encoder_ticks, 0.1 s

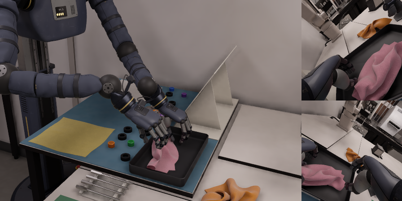R joints 42 33 -52 81 36 -46 33, 653 -160 115, 11 17 -98, 97 19 14, 42, tips 15 18 124, 21 75 125, 4 75 125, -13 76 122, -28 78 109. L joints 34 -1 -47 61 -15 -61 63, 637 21 26, 13 3 -99, -97 -18 -14, 21, tips 15 -29 125, 21 -65 125, 4 -65 125, -12 -66 122, -28 -68 110. Torso joints 770. Base. Camera 1152 -938 670, -50 76 -41, 83 56 2
2526,2424,1451,2972,2458,1528,2420,42,15,18,124,21,75,125,4,75,125,-13,76,122,-28,78,109,2438,2039,1509,2739,1879,1356,2762,21,15,-29,125,21,-65,125,4,-65,125,-12,-66,122,-28,-68,110,770,0,0,2048

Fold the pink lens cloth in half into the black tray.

2526,2424,1451,2972,2458,1528,2420,42,15,18,124,21,75,125,4,75,125,-12,76,121,-28,77,109,2438,2038,1508,2733,1877,1360,2764,21,15,-29,125,21,-65,125,4,-66,125,-12,-65,121,-28,-68,109,770,0,0,2048
